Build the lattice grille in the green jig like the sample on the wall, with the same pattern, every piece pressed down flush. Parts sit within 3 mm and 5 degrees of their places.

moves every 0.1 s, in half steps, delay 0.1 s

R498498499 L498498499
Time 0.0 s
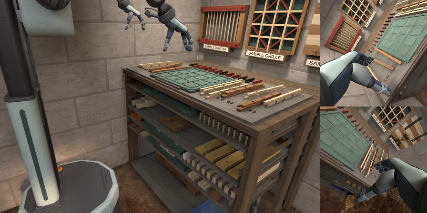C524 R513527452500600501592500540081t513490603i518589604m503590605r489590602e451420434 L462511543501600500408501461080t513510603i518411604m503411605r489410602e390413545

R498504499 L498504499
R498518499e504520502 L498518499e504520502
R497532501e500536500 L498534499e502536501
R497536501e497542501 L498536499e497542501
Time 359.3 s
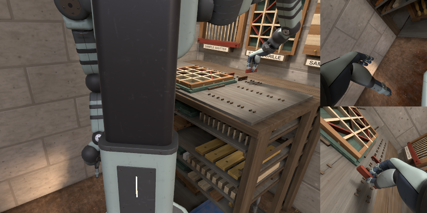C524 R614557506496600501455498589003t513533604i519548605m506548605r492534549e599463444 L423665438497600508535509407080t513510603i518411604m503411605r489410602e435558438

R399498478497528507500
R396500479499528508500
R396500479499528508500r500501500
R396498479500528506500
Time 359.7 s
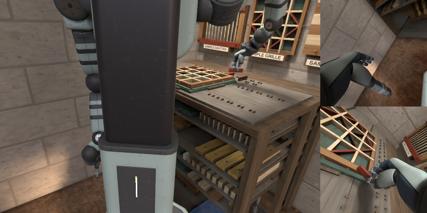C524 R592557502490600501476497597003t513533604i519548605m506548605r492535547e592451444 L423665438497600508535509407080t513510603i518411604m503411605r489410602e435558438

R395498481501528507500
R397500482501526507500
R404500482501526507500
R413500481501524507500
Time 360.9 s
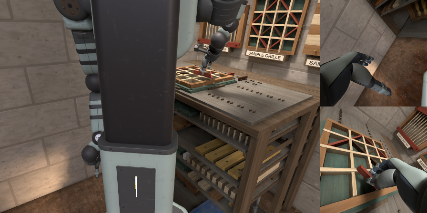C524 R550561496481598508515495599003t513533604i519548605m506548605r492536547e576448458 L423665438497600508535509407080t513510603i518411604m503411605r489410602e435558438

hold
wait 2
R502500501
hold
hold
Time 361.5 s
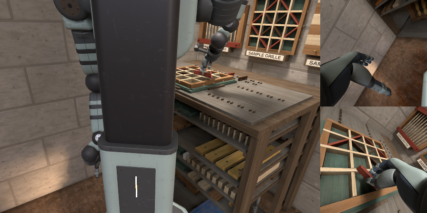C524 R550561496482598508515495599003t513533604i519548605m506548605r492536547e576448458 L423665438497600508535509407080t513510603i518411604m503411605r489410602e435558438

R497506497502500501500
R497512497504498502500
R499514497
R501512498501498498500
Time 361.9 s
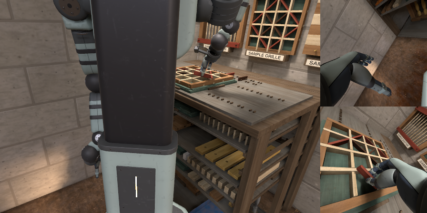C524 R550562496481598509514494599003t513533604i519548605m506548605r492536547e578451458 L423665438497600508535509407080t513510603i518411604m503411605r489410602e435558438

R505506498500500496500
R509504495499500491500
R504504495499502482500e464492520
R499506497495502474500
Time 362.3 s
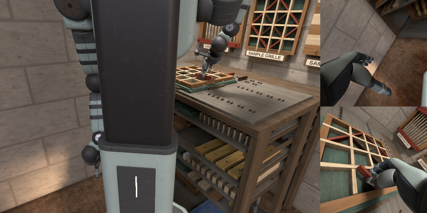C524 R552564496484598509513493599003t513533605i519548605m506548605r492536547e577452460 L423665438497600508535509407080t513510603i518411604m503411605r489410602e435558438

R500504500495504476500t501519492
R501502503496506483500
R503502503498508488500
R504502502497506490500
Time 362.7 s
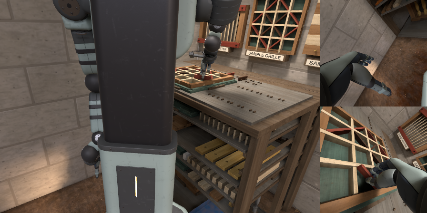C524 R551566496499600506515495599003t513533604i519548605m506548605r492536547e562449466 L423666438497600508535508407080t513510603i518411604m503411605r489410602e435558438

R504502502499504493500
R502504501
R503506499
R501506498500498500500
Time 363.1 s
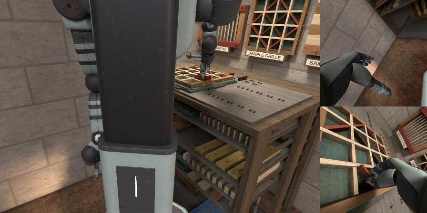C524 R551566496504600505518495598003t513532605i519548605m506548605r492536547e554449468 L423665438497600508535509407080t513510603i518411604m503411605r489410602e435558438

hold
hold
hold
Rt500519492
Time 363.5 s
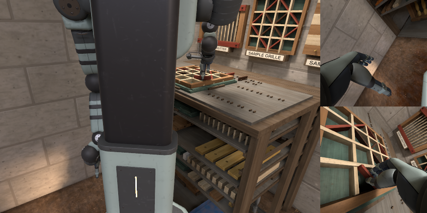C524 R551566496504600505517495598003t513532605i519548605m506548605r492536547e554450469 L423665438497600508535509407080t513510603i518411604m503411605r489410602e435558438

Rt500523490i498488495m498489495
R501506498501498503500t503534480i497482491m498484491
R501510498502496505500t504537477i497481490m498482490
R503514499i497481490
R501520498498500504500
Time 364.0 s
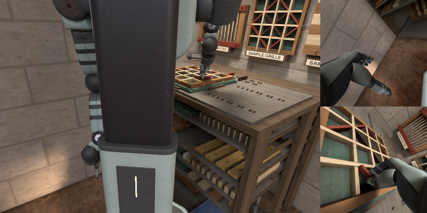C524 R550567496502600506516494599002t512533604i519547605m505547604r492536547e557451468 L423665438497600508535509407080t513510603i518411604m503411605r489410602e435558438

R501526498498500504500t505537476m498483490
R501528498
R501520498
Rt506538475i497482491
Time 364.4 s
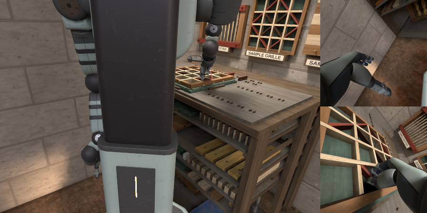C524 R550570496500600506516494599001t512533604i519547605m505547604r492536547e560454470 L423665438497600508535509407080t513510603i518411604m503411605r489410602e435558438

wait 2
R501506498
R501500498t504531484i497486494m499487493
R501500498t501511496i499495498m500495498
Rt499500500i500500499m499500500
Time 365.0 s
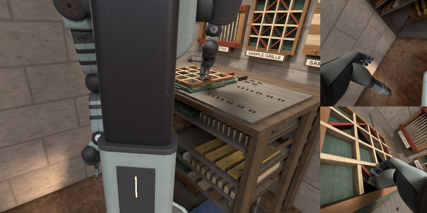C524 R550570496500600505516495599002t513533604i520547605m505547604r492536547e560454470 L423665438497600508535508407080t513510603i518411604m503411605r489410602e435558438

Rt500500499i500501500m499500500
Rt500500499m500501500
Rt500500499i500501500
Rt500498500i500503500m500503500
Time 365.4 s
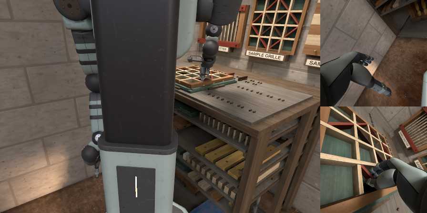C524 R551570496500600505516495599006t513530604i520549605m505548605r492536547e560454470 L423665438497600508535509407080t513510603i518411604m503411605r489410602e435558438

Rt500494500i500506500m500506500r500499502
Rm500506500r500499504
Rt500497500i500503500m500503500r500499504
R498496499i500500501m500502501r500499505
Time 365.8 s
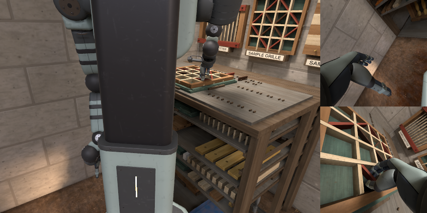C524 R551570496500600505516495599016t513525604i520554605m505553604r492535550e560454470 L423665438497600508535509407080t513510603i518411604m503411605r489410602e435558438

R500488500m500502501r500499504
R501476498i500499500r500499503
R502460496r500500502
R508448501501498498500m500499500
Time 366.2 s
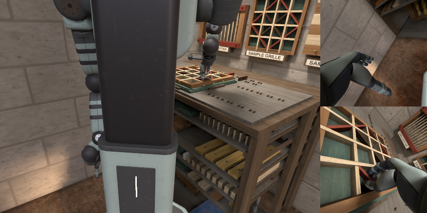C524 R551567496500600505516495599017t513525604i520554605m505555605r492533555e559451468 L423665438497600508535509407080t513510603i518411604m503411605r489410602e435558438

R533454514499488497500
R560464529498478495500
R582480538497472492500
R593492542497470492500
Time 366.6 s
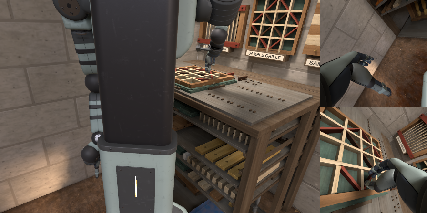C524 R560558501503600504504495600016t513525604i520553605m505554605r492534555e568443458 L423665438497600508535509407080t513510603i518411604m503411605r489410602e435558438

R594496545499468491500
R592498544499466491500
R591498542499468491500
R591498542502468490500
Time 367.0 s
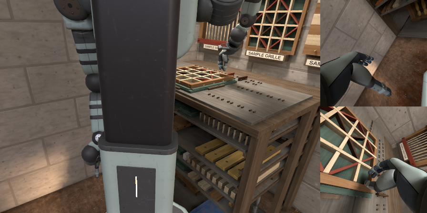C524 R582557511509600504480498598016t513525604i520553605m505554605r492534555e580447453 L423665438497600508535509407080t513510603i518411604m503411605r489410602e435558438

R593498542502468490500
R592502544501468492500
R587506542501470492500
R577512538503472493500
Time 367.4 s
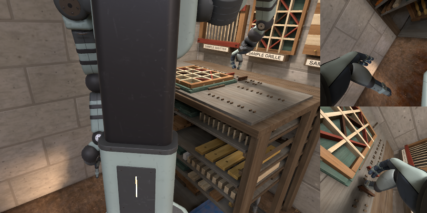C524 R603558520514599508456499590016t513525604i520553605m505554605r492534555e587456453 L423665438497600508535509407080t513510603i518411604m503411605r489410602e435558438

R561520530505478493500
R544528520502486494500
R523526512502492496500
R508522506
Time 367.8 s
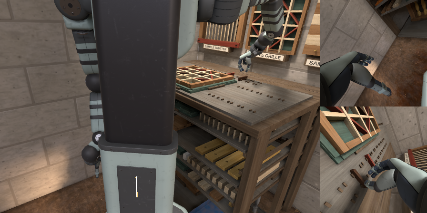C524 R616563526517598511443500582016t513525604i520553605m505554605r492534555e593473456 L423665438497600508535509407080t513510603i518411604m503411605r489410602e435558438

R502512501
hold
hold
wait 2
R496496498
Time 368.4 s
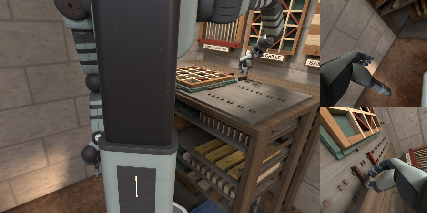C524 R617566526517598512443500582016t513525604i520553605m505554605r492534555e593477456 L423665438497600508535509407080t513510603i518411604m503411605r489410602e435558438

hold
R497496497
hold
hold
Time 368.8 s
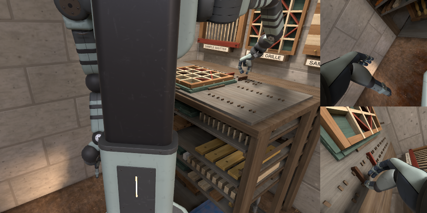C524 R617566526517598512443500582016t513525604i520553605m505554605r492534555e593477456 L423665438497600508535509407080t513510603i518411604m503411605r489410602e435558438

R496498498500498500500
R496502498
R496508498
R496516500
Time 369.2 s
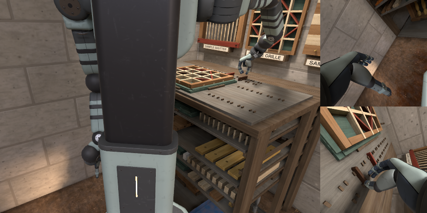C524 R617566526517598512442500582016t513525604i520553605m505554605r492534555e593477456 L423665438497600508535509407080t513510603i518411604m503411605r489410602e435558438

R496526500503498499500
R496528500t500503500i500497500m500497500
R498522499t500504500i500496500m500495500
R496512498t500504500i500495500m500495500
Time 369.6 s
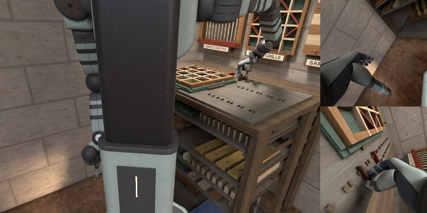C524 R617572527517598513442500581014t513526604i520552605m505552605r492534555e593482457 L423665438497600508535509407080t513510603i518411604m503411605r489410602e435558438

R497504497t500504500i500495500m500495500
Rt500504500i500495500m500495500
Rt500502500i500495500m500495500
Rt500504499i500498499m500498499
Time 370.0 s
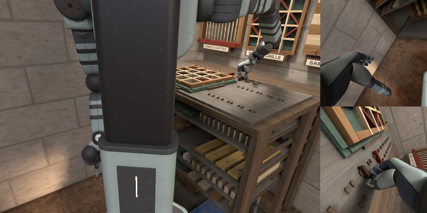C524 R616573527517598513442499581005t513529605i520547606m505547606r492534555e593484457 L423665438497600508535509407080t513510603i518411604m503411605r489410602e435558438

Rt501512496i499495498m500496497r500500498
Rt502519492i498493496m499493495
R499492497t502520492i498492496m499492495r500500497
R499482497i498490496m499490495
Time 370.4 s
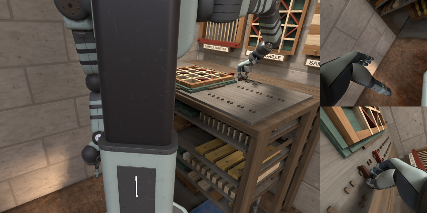C524 R617573527517598513442500581003t513531604i520547605m505547605r492534554e593484457 L423665438497600508535509407080t513510603i518411604m503411605r489410602e435558438

R497466497r500500498
R497452497r500500498
R483444495499496502500r500500498
R460442488498488504500
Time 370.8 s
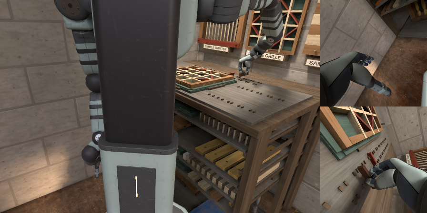C524 R616565527517598513441499581003t513531604i521546605m505546605r492534551e593478457 L423665438497600508535509407080t513510603i518411604m503411605r489410602e435558438

R436452482497480503500r500500498
R414470478496474505500
R402484475495470507500
R401494477495470507500r500501498
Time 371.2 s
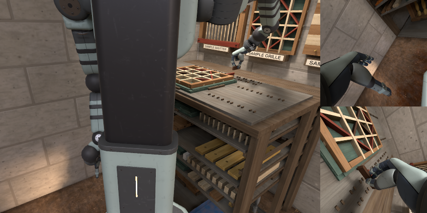C524 R600557523511598513429499570003t513531604i521546605m505546605r492534549e590466457 L423665438497600508535509407080t513510603i518411604m503411605r489410602e435558438

R401498477495470507500e476478512
R400498474495470507500
R400498474493470506500
R400498476493470506500t503519492i497490496r499501500
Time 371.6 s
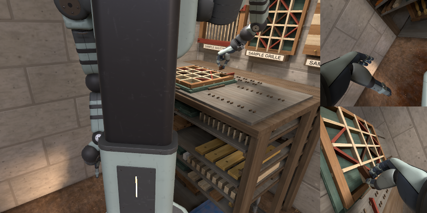C524 R578557518504599511415497552003t513531604i521546605m505546605r492535547e584460459 L423665438497600508535509407080t513510603i518411604m503411605r489410602e435558438

R399498478494468504500
R401498477494470504500
R406498477494472504500
R413500480494474504500
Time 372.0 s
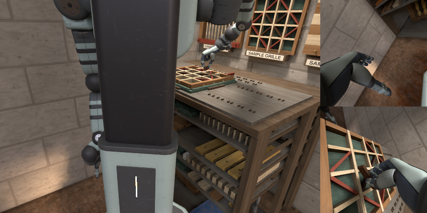C524 R556557514498600507405496531003t513531604i520546605m505546605r491536547e574457464 L423665438497600508535509407080t513510603i518411604m503411605r489410602e435558438

R427504483494476504500
R441508485495482502500
R461512489497488501500
R481514494
